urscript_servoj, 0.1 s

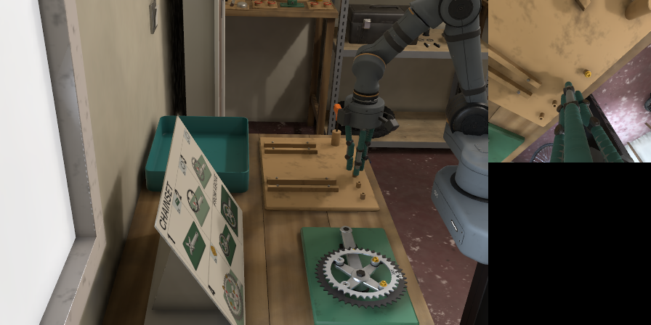R joints 90 -80 10 130 -12 46 -19, 317 -203 42, 0 0 -100, -7 -100 0, 20. Torso joints 680. Base. Camera 652 1112 799, -2 -87 -49, -100 1 2
servoj([1.5762, -1.3979, 0.1798, 2.2666, -0.2095, 0.8091, -0.3234])
rq_move(215)
set_torso([0.680])
set_base([0.000, 0.000, 0.0000])

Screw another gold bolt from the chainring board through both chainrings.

rq_move(255)
